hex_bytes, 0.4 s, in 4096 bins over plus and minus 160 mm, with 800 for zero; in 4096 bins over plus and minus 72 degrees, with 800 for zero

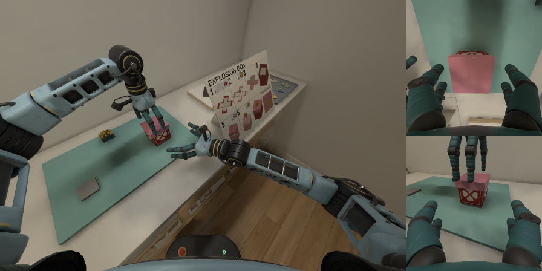R -82 409 335, -87 22 44, 45 0 89, 112, tips 19 -70 129, 19 71 129, -19 70 129, -19 -70 128. L -206 365 392, 0 100 0, -69 0 72, 105, tips 19 61 131, 19 -60 131, -19 -61 131, -19 61 132. Base. Camera 1281, 0 75 66, 100 0 0

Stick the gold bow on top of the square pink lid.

8007FF801800800800000800800800800800800800800800800800800AFAAE38088008008002658017C580080084F7F780084A7F68007CE7F7800800800
